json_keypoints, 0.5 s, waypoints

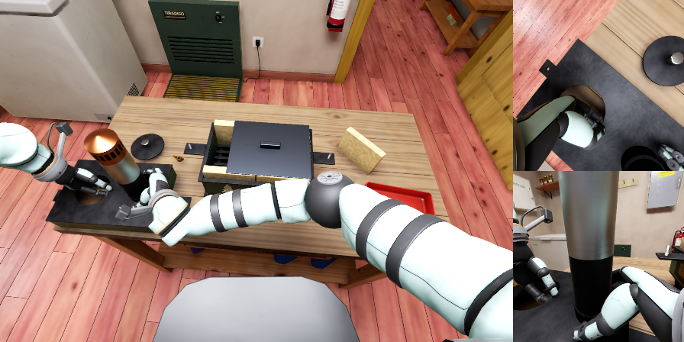R 389 284 67, 11 75 -65, 99 -9 6, 72, tips 13 -2 104, 20 81 105, 6 85 105. L 397 367 60, -9 -83 -55, -4 -55 84, 0, tips 13 -43 99, 20 -51 106, 5 -49 108. Base. Camera 117 2 600, 52 -1 -85, -1 -100 0
{"right": {"points": [376.0, 193.7, 145.0, 343.4, 288.0, 63.9, 435.3, 279.4, 69.7], "thumb": [13.3, -2.4, 104.1], "index": [19.7, 80.7, 105.4], "middle": [5.8, 84.6, 105.3]}, "left": {"points": [407.5, 466.3, 125.6, 396.7, 361.0, 68.2, 397.5, 372.0, 51.5], "thumb": [13.5, -42.9, 98.8], "index": [20.2, -50.5, 106.4], "middle": [5.2, -49.5, 107.9]}, "base": [0.0, 0.0, 0.000]}

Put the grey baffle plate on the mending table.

{"right": {"points": [372.4, 163.6, 162.1, 341.9, 257.7, 81.1, 429.5, 249.5, 86.5], "thumb": [12.6, 1.4, 104.1], "index": [19.8, 79.8, 105.4], "middle": [5.7, 79.3, 105.0]}, "left": {"points": [407.6, 465.9, 126.1, 396.7, 360.7, 68.5, 397.6, 372.0, 51.4], "thumb": [14.7, -47.6, 97.5], "index": [18.1, -36.9, 101.4], "middle": [4.2, -36.1, 100.8]}, "base": [0.1, -0.1, 0.000]}
